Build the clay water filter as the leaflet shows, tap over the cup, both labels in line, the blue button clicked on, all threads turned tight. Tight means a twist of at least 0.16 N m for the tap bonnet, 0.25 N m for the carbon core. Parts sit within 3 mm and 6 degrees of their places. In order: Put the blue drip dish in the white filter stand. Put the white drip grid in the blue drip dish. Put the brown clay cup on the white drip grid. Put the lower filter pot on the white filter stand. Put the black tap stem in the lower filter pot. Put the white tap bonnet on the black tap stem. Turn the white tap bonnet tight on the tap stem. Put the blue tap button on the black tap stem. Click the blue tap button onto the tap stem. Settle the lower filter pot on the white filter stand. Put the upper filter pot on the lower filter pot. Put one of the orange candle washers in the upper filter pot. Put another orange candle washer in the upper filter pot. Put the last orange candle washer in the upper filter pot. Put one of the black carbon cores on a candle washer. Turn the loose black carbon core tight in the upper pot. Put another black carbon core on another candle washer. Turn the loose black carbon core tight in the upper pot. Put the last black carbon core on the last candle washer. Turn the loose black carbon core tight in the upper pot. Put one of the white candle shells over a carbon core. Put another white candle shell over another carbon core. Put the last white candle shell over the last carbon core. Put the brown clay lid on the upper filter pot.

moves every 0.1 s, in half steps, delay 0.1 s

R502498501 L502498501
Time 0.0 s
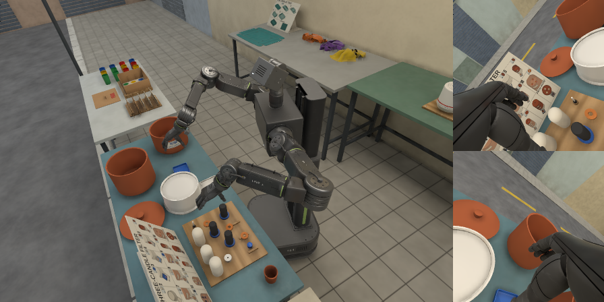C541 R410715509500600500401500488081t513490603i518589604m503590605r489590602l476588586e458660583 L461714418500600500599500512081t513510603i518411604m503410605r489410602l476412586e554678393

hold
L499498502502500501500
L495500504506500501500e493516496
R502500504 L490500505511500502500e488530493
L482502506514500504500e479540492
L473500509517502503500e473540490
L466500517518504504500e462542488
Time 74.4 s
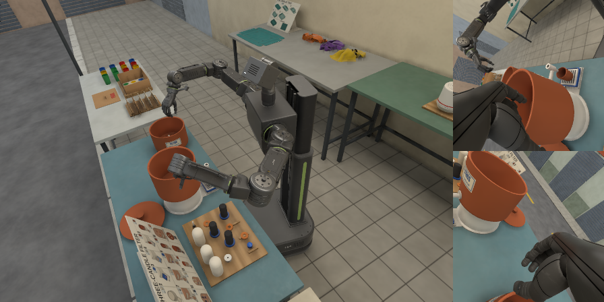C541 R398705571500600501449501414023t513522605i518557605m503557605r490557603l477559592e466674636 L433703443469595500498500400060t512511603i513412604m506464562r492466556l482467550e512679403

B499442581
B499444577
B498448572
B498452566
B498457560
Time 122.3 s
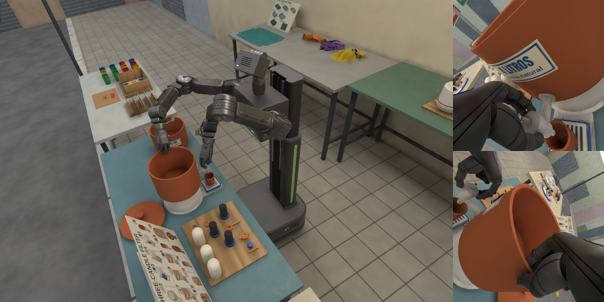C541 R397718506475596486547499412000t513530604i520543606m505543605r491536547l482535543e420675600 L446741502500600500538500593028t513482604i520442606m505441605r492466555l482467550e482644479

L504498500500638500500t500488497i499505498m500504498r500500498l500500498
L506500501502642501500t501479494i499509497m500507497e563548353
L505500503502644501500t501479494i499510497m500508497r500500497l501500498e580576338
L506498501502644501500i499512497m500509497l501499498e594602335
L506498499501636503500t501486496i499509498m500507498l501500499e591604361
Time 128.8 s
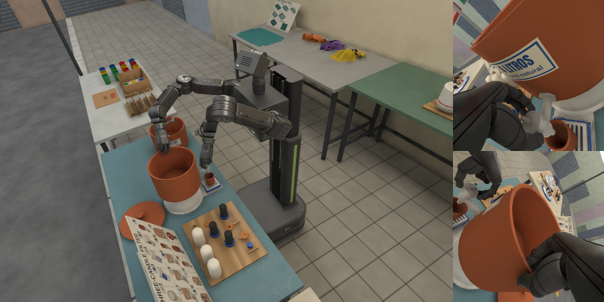C541 R397718506475596486547499412000t513530604i520543606m505543605r491536547l482535543e420675600 L446741502500600500528500596029t512481605i520439605m505440605r492466555l482467550e481645479

Li500504500m500504500
Lt501498500i500499500m499500500
Lt502489498i499501500m500502499r500500499
Lt502481496i499505499m500506498r500500497l500500498
L503500499500508500500t502478494i499509498m500509497l501500498
L503500499500546500500i499509498
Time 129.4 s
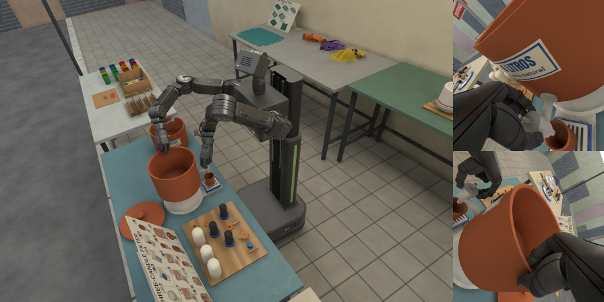C541 R397718506475596486547499412000t513530604i520543606m505543605r491536547l482535543e420675600 L446741502500600500525500597025t512480604i520442605m505442605r492466553l482467548e481645480

L503500499500590500500t502479493i499510497m500510496r499500498l501499498e526492450
L504500500500624500500r499500498l500500498e537514398
L504498500500640500500r500500498l500500498
L504498500500644500500r500500498l500500498e564548349
L506498501502644501500e580576338
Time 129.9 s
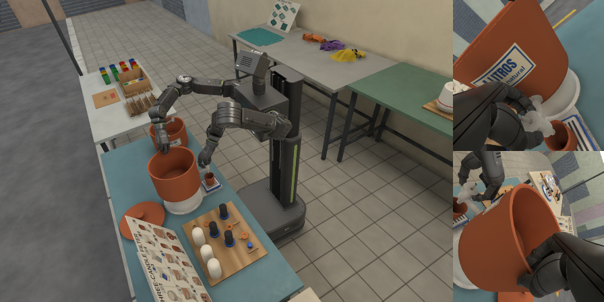C541 R397718506475596486547499412000t513530604i520543606m505543605r491536547l482535543e420675600 L446742502501600500582499558024t513479604i521442605m505443605r492466551l482467546e486645468

L506498501502644501500r500500498l500500498e592602334
L506498499501636503500t500484496i499508499m500508498l500500499e593602362
L504498498500600504500t500495499i499503499m500504499r500499500
L503498499501550503500t501501500i500501500m500501500r500500501l500500501
L502498501502478501500t500502500i500499500m500500499
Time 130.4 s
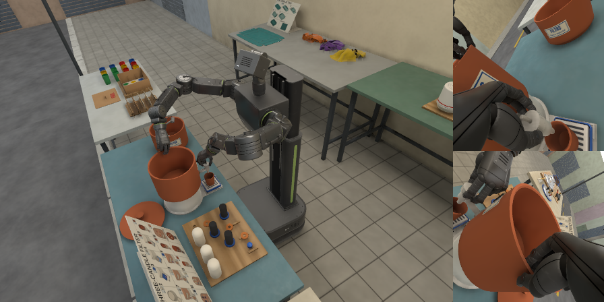C541 R397718506475596486547500412001t513530604i520543606m505543605r491536547l482535543e421675601 L446742502500600499596500471025t513479604i521440605m506441605r492466549l482466544e502661439

L502500501502418501500t500503500i500499500m500499500
L502498501502378501500t500503500i500498500m500498500e422514550
L502498504500362500500t500506500i500495500m500495500r500500501l500500501e400468596
L501498503499356502500i499494500m500494500r500500503l500501503e400422641
L501498503497356501500t500501500i499499500m500499500r500500503e414400672
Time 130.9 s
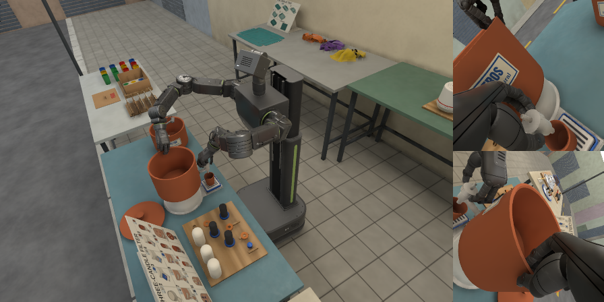C541 R397718506475596486547500412001t513530604i520543606m505543605r491536547l482535543e420675600 L446742502501600501594498534035t513484604i521436605m506437605r492466550l482467545e494663444

L500498500496356502500i499502500r500500503l501500503e437402684
L501496498496362502500t500497500r500500503l501500503e457426667
L501494498496398502500t500495500i500505500m500505500
L502496501497448501500i500505500m500505500e490482557
L502498501500522500500t500496500i500505500m500505500
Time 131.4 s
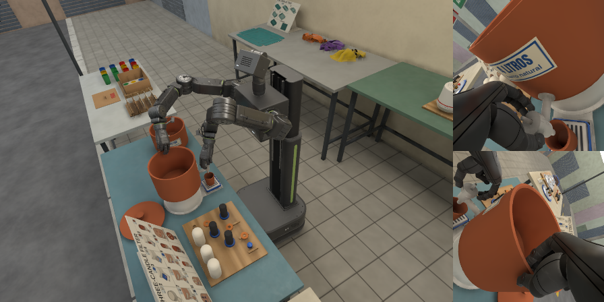C541 R397718506475596486547499412000t513530604i520543606m505543605r491536547l482535543e420675600 L446742502500600500530500595031t513482604i520439605m505439605r492466555l482467550e481646477

L503498499500584500500t500502500i500505500m500504500
L504498500500624500500t501493499i500503499m500502499l500500499e539510404
L504498500500638500500t501485497i499505499m500506498r500500498l500500498e549526373
L506500501500642500500t501478494i499507498m499508497e562544355
L506500501500644500500i499509497r500500497l501500498e579568344
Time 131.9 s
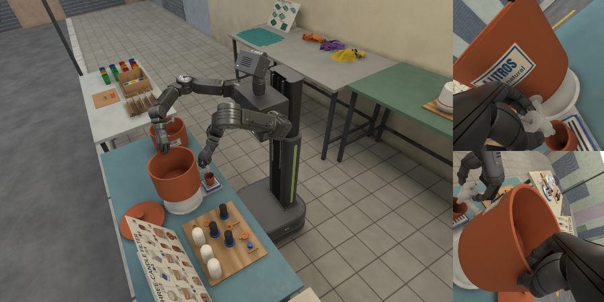C541 R397718506475596486547499412000t513530604i520543606m505543605r491536547l482535543e420675600 L446742502501600500582499557026t514480604i520441605m505442605r492466554l482467549e486646467

L506500501500644500500t500479494i499512497m500510497l501500498e591594342
L504498500501636503500t500485496i499509498m500508498e591596366
L504498498502598504500t501496499i500504500m500503499r500500501l500500501e567568415
L503498499502548504500t501502500i499500500m500501499
L502500501502476501500t501502500i500499500m500500499
